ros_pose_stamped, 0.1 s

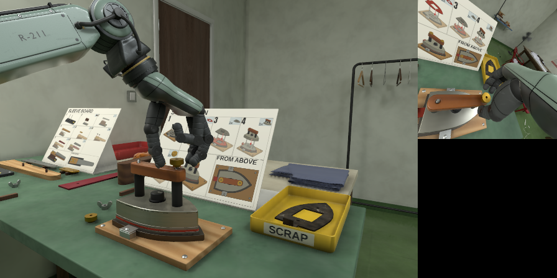R 603 -164 1009, -1 0 -100, 77 -64 -1, 45, tips 19 24 149, 31 88 150, 8 89 150, -13 49 79. Base. Camera 165 -450 1108, 89 44 -12, 44 -90 0
pose: {position: {x: 0.6031, y: -0.1637, z: 1.0093}, orientation: {x: -0.904, y: -0.427, z: 0.004, w: 0.002}}
gripper: {position: 0.0455}
thumb: {thumb_x: 0.0194, thumb_y: 0.0239, thumb_z: 0.1486}
index: {index_x: 0.0312, index_y: 0.0882, index_z: 0.1501}
middle: {middle_x: 0.0081, middle_y: 0.0889, middle_z: 0.1495}
ring: {ring_x: -0.0133, ring_y: 0.0488, ring_z: 0.0787}
base: {forward: 0.0000, left: 0.0000, turn_left: 0.000}

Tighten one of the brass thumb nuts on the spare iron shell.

pose: {position: {x: 0.6063, y: -0.1649, z: 1.0092}, orientation: {x: -0.850, y: -0.527, z: -0.002, w: -0.001}}
thumb: {thumb_x: 0.0197, thumb_y: 0.0238, thumb_z: 0.1486}
index: {index_x: 0.0312, index_y: 0.0883, index_z: 0.1501}
middle: {middle_x: 0.0082, middle_y: 0.0891, middle_z: 0.1496}
ring: {ring_x: -0.0134, ring_y: 0.0490, ring_z: 0.0791}
base: {forward: 0.0001, left: 0.0000, turn_left: 0.000}
